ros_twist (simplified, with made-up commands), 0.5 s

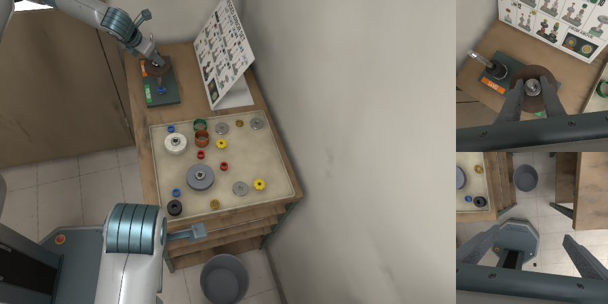R 507 -125 342, 0 0 -100, 0 -100 0, 128. L 454 648 195, 33 37 -87, 74 -68 -1, 33. Base. Camera 589 -252 1020, 11 51 -85, 99 -7 8

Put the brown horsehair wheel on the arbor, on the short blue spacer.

right_twist: {linear: {x: 0.000, y: 0.000, z: 0.000}, angular: {x: 0.00, y: 0.00, z: 0.00}}
right_gripper: {position: 0.128}
left_twist: {linear: {x: 0.001, y: 0.000, z: -0.154}, angular: {x: 0.00, y: 0.00, z: 0.00}}
left_gripper: {position: 0.025}
cmd_vel: {linear: {x: 0.000, y: 0.000}, angular: {z: 0.000}}
